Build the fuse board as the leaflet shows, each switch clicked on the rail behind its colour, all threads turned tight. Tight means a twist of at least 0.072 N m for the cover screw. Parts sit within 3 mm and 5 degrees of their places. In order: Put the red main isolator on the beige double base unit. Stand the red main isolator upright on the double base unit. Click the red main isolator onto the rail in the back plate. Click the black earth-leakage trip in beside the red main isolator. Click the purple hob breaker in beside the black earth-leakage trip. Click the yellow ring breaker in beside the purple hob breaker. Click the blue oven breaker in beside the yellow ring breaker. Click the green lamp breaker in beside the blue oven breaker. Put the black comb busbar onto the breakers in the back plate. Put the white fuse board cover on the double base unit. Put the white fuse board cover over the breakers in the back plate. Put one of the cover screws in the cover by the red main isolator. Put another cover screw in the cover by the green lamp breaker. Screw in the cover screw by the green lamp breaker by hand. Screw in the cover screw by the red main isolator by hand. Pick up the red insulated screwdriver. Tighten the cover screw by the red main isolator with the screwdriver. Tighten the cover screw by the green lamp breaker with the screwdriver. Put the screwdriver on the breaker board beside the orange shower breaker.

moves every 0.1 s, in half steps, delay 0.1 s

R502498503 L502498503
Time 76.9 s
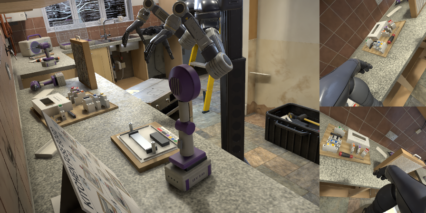C522 R456556645500600500401500490096t515488623i521606624m504606625r487607622l472604602e535555630 L493564561500600500599500510096t515512623i521394624m504394625r487393622l472396602e556572532

R502494503 L502494503
R502482503e500482500 L501480502e500484500
R501466502e500466500 L501464502e501468502
R504454502e500456500 L502452503e500456500
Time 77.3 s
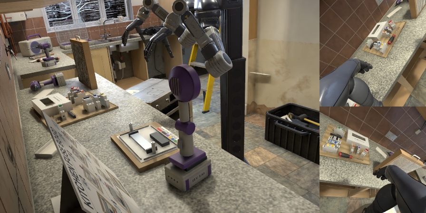C522 R456553645500600500401500490096t515488623i521606624m504606625r487607622l472604602e535553630 L492561560500600500599500510096t515512623i521394624m504394625r487393622l472396602e556570532

R504446502e497452499 L505446504e497448495
R502450503e497454499 L502450503e498452497
R502456503e498458501 L501456502e500458500
R502458503e500460500 L501458502e501460502
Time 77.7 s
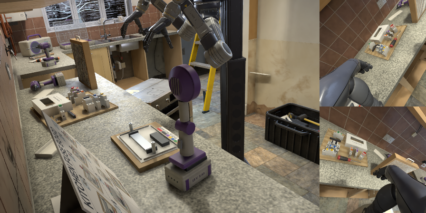C522 R457542645500600500401500490096t515488623i521606624m504606625r487607622l472604602e535543630 L493550561500600500599500510096t515512623i521394624m504394625r487393622l472396602e556560531

R501462502e503462501 L502462503e502464503
R502472503e506470501 L502472503e507474507
Le506490506
L504496502
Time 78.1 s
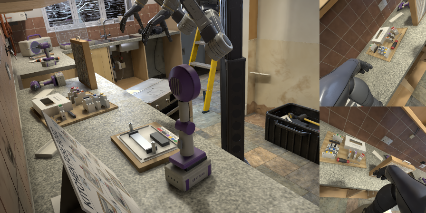C522 R456535645500600500401500490096t515488623i521606624m504606625r487607622l472604602e535534630 L492543561500600500599500510096t515512623i521394624m504394625r487393622l472396602e556552532

hold
hold
hold
hold
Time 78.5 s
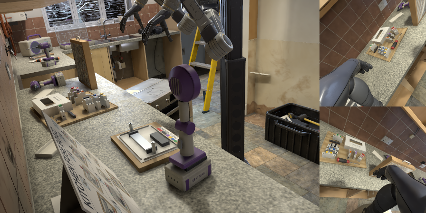C522 R456535645500600500401500490096t515488623i521606624m504606625r487607622l472604602e535534630 L493543560500600500599500510096t515512623i521394624m504394625r487393622l472396602e557551532

hold
L506502501499500498500
L509508499
L514514496500500496500
L517518494498500494500e525506505
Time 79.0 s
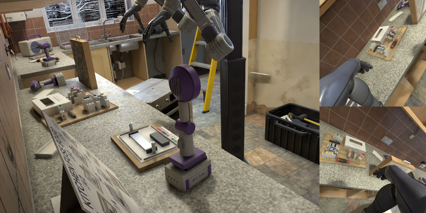C522 R456535645500600500401500490096t515488623i521606624m504606625r487607622l472604602e535534630 L493544560501600500599499510096t515512623i521394624m504394625r487393622l472396602e558552533

L521522491499502491500e529504505
L524526489498502489500e533508507
L528530489498502489500e536512512
L534534490500502488500e541514516
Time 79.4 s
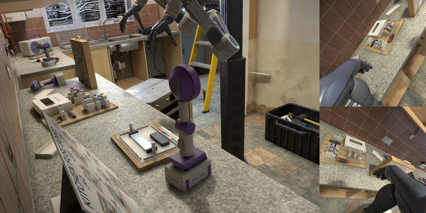C522 R457535645500600500401500490096t515488623i521606624m504606625r487607622l472604602e535534630 L498550558508600499599492509096t515512623i521394624m504394625r487393622l472396602e564554534

L537538491501502487500e545514518
L541540493503504486500e549514521
L544542495503504486500e550516525
L547544498503504486500e551516531
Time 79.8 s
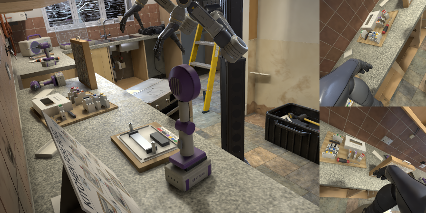C522 R457535645500600500401500490096t515488623i521606624m504606625r487607622l472604602e535534630 L507560555519598500598481507096t515512623i521394624m504394625r487393622l472396602e574557538

L547544503506506487500e553518537
L549544509509508487500e552518540
L549546514510508489500e551520546
L550546518511510491500e549520554
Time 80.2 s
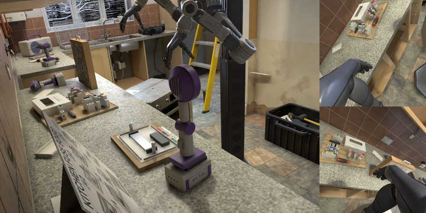C522 R457535645500600500401500490096t515488623i521606624m504606625r487607622l472604602e535534630 L516569555528596503596472502096t515512623i521394624m504394625r487393622l472396602e586561546

L547544525513510494500e545520559
L543540529514510496500e540520562
L539538534516512499500e535520565
L533534540517512504500
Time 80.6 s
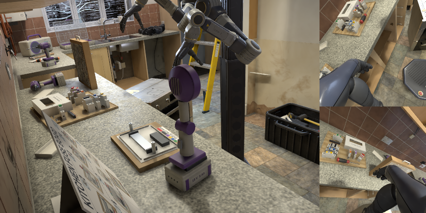C522 R457535645500600500401500490096t515488623i521606624m504606625r487607622l472604602e535534630 L528580561533594511594468490096t515512623i521394624m504394625r487393622l472396602e596566560

L525530546516512506500
L516526547514514510500
L509522547514514515500e508520576
L502516547512514518500e498522578
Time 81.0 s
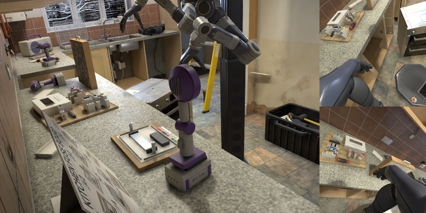C522 R457535645500600500401500490096t515488623i521606624m504606625r487607622l472604602e535534630 L532587571529594519594476477096t515512623i521394624m504394625r487393622l472396602e602571576

L492510546510514522500e490522573
L482506542509514525500e483522570
L476500537507512529500e474520567
L472496530503510531500e469520563
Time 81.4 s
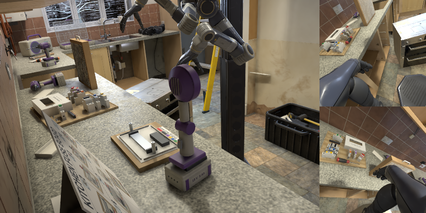C522 R457535645500600500401500490096t515488623i521606624m504606625r487607622l472604602e535534630 L529589581514596524594495465096t515512623i521394624m504394625r487393622l472396602e600576593

L469492525501508531500e466518558
L467488519500506529500e463516550
L469488511498502527500e463512545
L472490504500498526500e463510543
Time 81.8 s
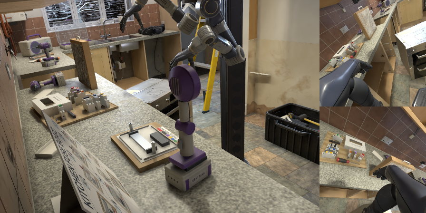C522 R456535645500600500401500490096t515488623i521606624m504606625r487607622l472604602e535534630 L520587585493597524590516460096t515512623i521394624m504394625r487393622l472396602e593579606

L474490500502494522500e466508539
L479492497503492519500e467506533
L481494493505490518500e467504531
L482494490506488517500e468504528
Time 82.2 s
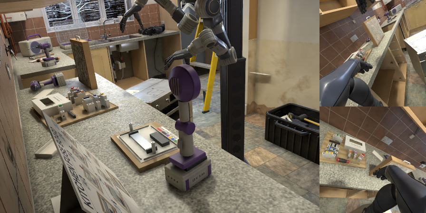C522 R456535645500600500401500490096t515488623i521606624m504606625r487607622l472604602e535534630 L514586584476594525588532465096t515512623i521394624m504394625r487393622l472396602e585581615

L482492488504488517500e467504523
L483492485503490515500e467504519
L483492485503490515500e468502516
L485490484501488516500e469502515
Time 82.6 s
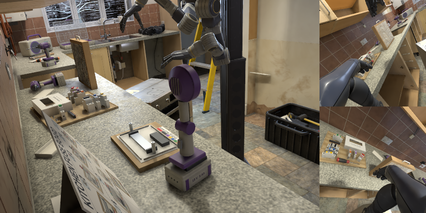C522 R456535645500600500401500490096t515488623i521606624m504606625r487607622l472604602e535534630 L509584581463589525586544473096t515512623i521394624m504394625r487393622l472396602e578582620

L488490482500488514500e470504512
L487492480499490513500e469502508
L490492480499490513500e473502506
L491490479498490511500e474502505
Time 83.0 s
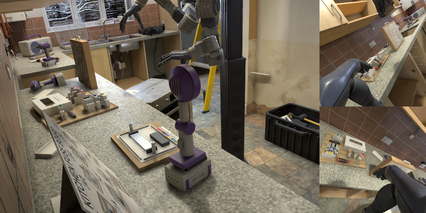C522 R456535645500600500401500490096t515488623i521606624m504606625r487607622l472604602e535534630 L505582576451585522583553480096t515512623i521394624m504394625r487393622l472396602e571583623

L493490481498492511500e475502502
L494492483498492511500e479502501
L495492484497492509500e482502502
L497492485495494508500e483502499
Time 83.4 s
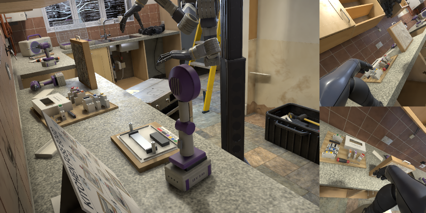C522 R456535645500600500401500490096t515488623i521606624m504606625r487607622l472604602e535534630 L502580571443580517579559485096t515512623i521394624m504394625r487393622l472396602e565583624

L497492485497494507500e484500498
L499494487499494506500e487500499
L498494489499496506500e489502498
L500494493498498504500e492502498
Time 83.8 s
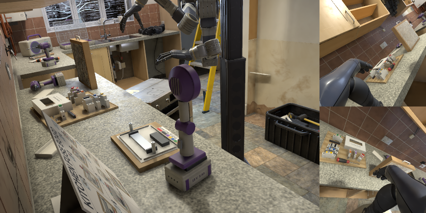C522 R456535645500600500401500490096t515488623i521606624m504606625r487607622l472604602e535534630 L501579568439578513577562487096t515512623i521394624m504394625r487393622l472396602e562584623

L501496494498498504500e493500500
L501498497498498504500e496500500
L502498499
hold
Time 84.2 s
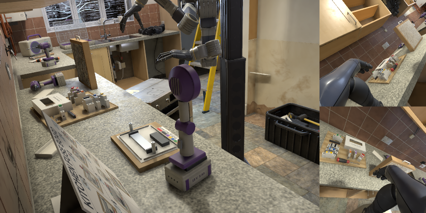C522 R457535645500600500401500490096t515488623i521606624m504606625r487607622l472604602e535534630 L501578566436576511575564487096t515512623i521394624m504394625r487393622l472396602e560584623

hold
hold
hold
L502498503
L503498505
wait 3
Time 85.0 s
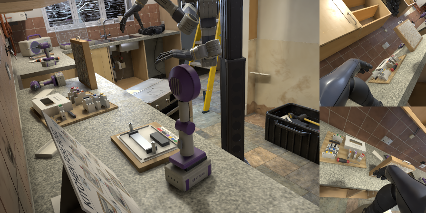C522 R456535645500600500401500490096t515488623i521606624m504606625r487607622l472604602e535534630 L501578566436576511575564487096t515512623i521394624m504394625r487393622l472396602e560584623

R501498502
R497494507499502503500
R489488512499504506500e482506505
R480484520498506508500e470512510
R473480525499508510500e467518512
R467476531500510514500e460520516
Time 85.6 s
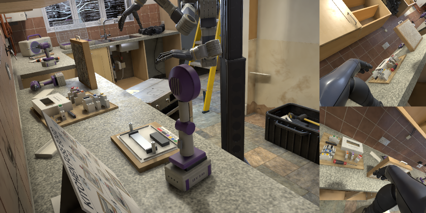C522 R454533647496600500400496493096t515488623i521606624m504606625r487607622l472604602e532535631 L501578566436576511575564487096t515512623i521394624m504394625r487393622l472396602e560584623

R463472536501512516500e450524523
R461468539500514519500e443526530
R459468543502514518500e437528536
R458468549503514519500e433528543
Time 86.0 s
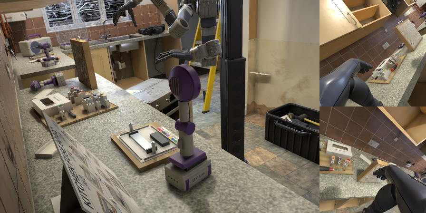C522 R445527654484599501401484502096t515488623i521606624m504606625r487607622l472604602e521540636 L501578566436576511575564487096t515512623i521394624m504394625r487393622l472396602e560584623

R457470551506514520500e434530552
R458476553507512519500e435532561
R461482554508512516500e436534570
R464490554510512515500e439536580
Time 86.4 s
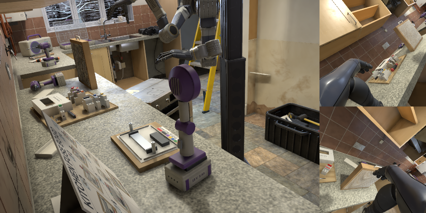C522 R434520665471595508405470511096t515488623i521606624m504606625r487607622l472604602e506547647 L501578566436576511575564487096t515512623i521394624m504394625r487393622l472396602e560584623

R464498554510510512500e447536587
R465510556513510509500e454534591
R469522556512508504500e464534595
R473536558512508500500e473534598
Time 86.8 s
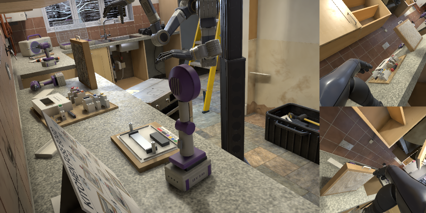C522 R425520677464591519409461516096t515488623i521606624m504606625r487607622l472604602e494554666 L501578566436576511575564487096t515512623i521394624m504394625r487393622l472396602e560584623

R476546558511508495500e484532601
R481558560510508493500e495530599
R489568560508508490500e504530595
R496576560507508486500e511528588
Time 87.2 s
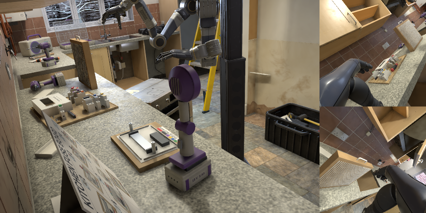C522 R419530690468590530409462518096t515488623i521606624m504606625r487607622l472604602e491562688 L501578566436576511575564487096t515512623i521394624m504394625r487393622l472396602e560584623

R500580559504508483500e518524583 L503498501
R508584557501508483500e525522576
R514584555500508481500e530520569
R520582549499508479500e531518559
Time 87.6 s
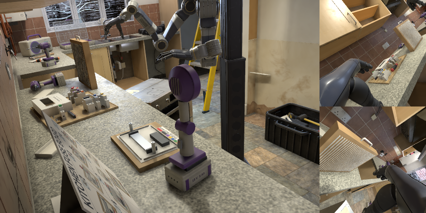C522 R419548703481592535406473522096t515488623i521606624m504606625r487607622l472604602e495568707 L501578566437577511575564487096t515512623i521394624m504394625r487393622l472396602e560584623

R524580544497508481500e531516552
R526574540495506482500e532516546
R527566535495506484500e529512538
R527558528496508486500e527510530
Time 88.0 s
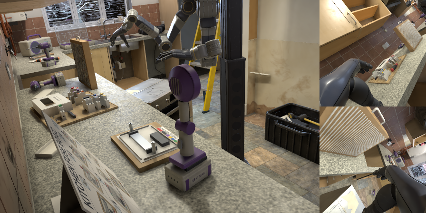C522 R425567714497594534405487528096t515488623i521606624m504606625r487607622l472604602e502571719 L501578566437577511575564487096t515512623i521394624m504394625r487393622l472396602e560584623

R526548521497506488500e524508523
R522538516496504491500e518506517
R518526512496504493500e513504513
R513518509497504495500e507502507
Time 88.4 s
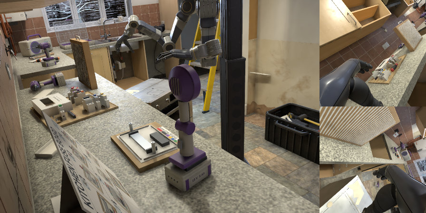C522 R430578719508595531406497533096t515488623i521606624m504606625r487607622l472604602e508574725 L501578566437577511575564487096t515512623i521394624m504394625r487393622l472396602e560584623

R507508503
hold
hold
hold
hold
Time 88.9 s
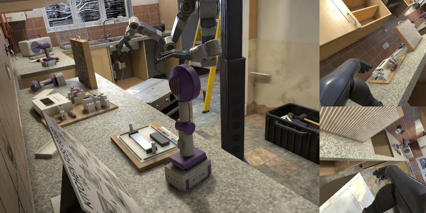C522 R432581720510595529406500534096t515488623i521606624m504606625r487607622l472604602e509574725 L501578566437577511575564487096t515512623i521394624m504394625r487393622l472396602e560584623

R503498501
R504496500
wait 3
Rm500499500
Ri498500500m500488501r500494501l500499500
Ri496500500m500457488r500467498l502482507
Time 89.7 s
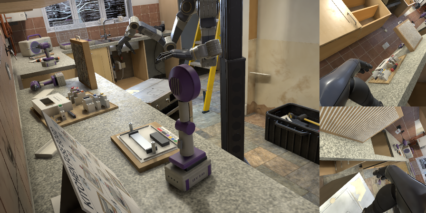C522 R432580720510595529406500534096t515488623i521606624m504606625r487607622l472604602e509574725 L501578566437577511575564487096t515512623i521394624m504394625r487393622l472396602e560584623

Ri495500500m501442464r502439474l505451500
Rm502457455r502446453l507438474
Ri498500500m502481466r504471452l505457454
Rm501496486r502495473l503486462
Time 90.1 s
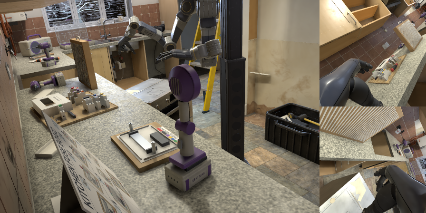C522 R432580720510595529406500534076t515488623i517605624m505553602r486555608l474567608e509574725 L501578566437577511575564487096t515512623i521394624m504394625r487393622l472396602e560584623

Rm501498493r500499489l501500481
Rm500500495r500500495l501501493
R503502486t500507501i500493501
R508510457t500512501i500489501m500500499
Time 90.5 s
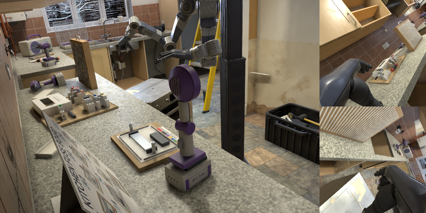C522 R432580720510595529406500534072t515488623i515605624m506543576r490540568l479539562e509574725 L501578566437577511575564487096t515512623i521394624m504394625r487393622l472396602e560584623

R510514434t500513501i500487501
R510514427t500513500i500486500
R509512440t500506500i500493500
R505506471t500506500i500494500
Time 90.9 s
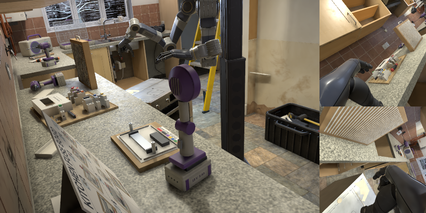C522 R433583707510595529406500534049t515502624i515590625m506543574r490540566l479539560e508575721 L501578566437577511575564487096t515512623i521394624m504394625r487393622l472396602e560584623

R504502495t500504500i500496500
Rt500510500i500491500m500500498r500500498l500500498
Rt500501500i500498500m499500500r500500499l500499500
Rt500499500i500503500m500500501r500500501l500500501
